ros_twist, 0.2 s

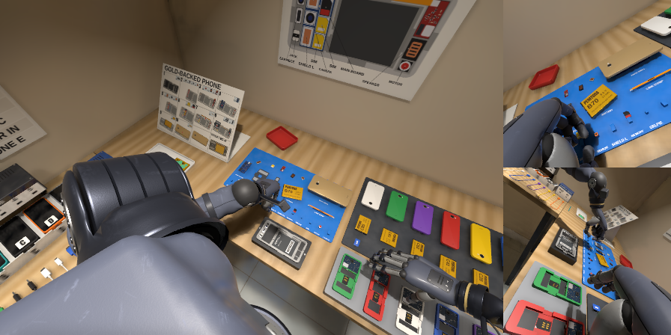R 460 -65 89, -4 26 -97, -13 96 26, 96, tips 15 -12 123, 21 106 124, 4 106 125, -13 107 122, -28 104 102. L 390 312 50, 8 -13 -99, -92 -40 -2, 4, tips 18 -33 106, 18 -61 108, 6 -43 74, -9 -40 66, -21 -39 59. Base. Head 51 51. Camera 98 60 717, 39 49 -78, 78 -62 0

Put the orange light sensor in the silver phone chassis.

right_twist: {linear: {x: 0.000, y: 0.000, z: 0.000}, angular: {x: 0.00, y: 0.00, z: 0.00}}
right_gripper: {position: 0.096}
right_thumb: {thumb_x: 0.000, thumb_y: 0.000, thumb_z: 0.000}
right_index: {index_x: 0.000, index_y: 0.000, index_z: 0.000}
right_middle: {middle_x: 0.000, middle_y: 0.000, middle_z: 0.000}
right_ring: {ring_x: 0.000, ring_y: 0.000, ring_z: 0.000}
right_little: {little_x: 0.000, little_y: 0.000, little_z: 0.000}
left_twist: {linear: {x: 0.088, y: 0.052, z: -0.025}, angular: {x: 0.06, y: 0.07, z: -0.01}}
left_gripper: {position: 0.004}
left_thumb: {thumb_x: 0.000, thumb_y: 0.000, thumb_z: 0.000}
left_index: {index_x: 0.000, index_y: 0.000, index_z: 0.000}
left_middle: {middle_x: 0.000, middle_y: 0.000, middle_z: 0.000}
left_ring: {ring_x: 0.000, ring_y: 0.000, ring_z: 0.000}
left_little: {little_x: 0.000, little_y: 0.000, little_z: 0.000}
cmd_vel: {linear: {x: 0.000, y: 0.000}, angular: {z: 0.00}}
head: {pan: 0.00, tilt: 0.00}
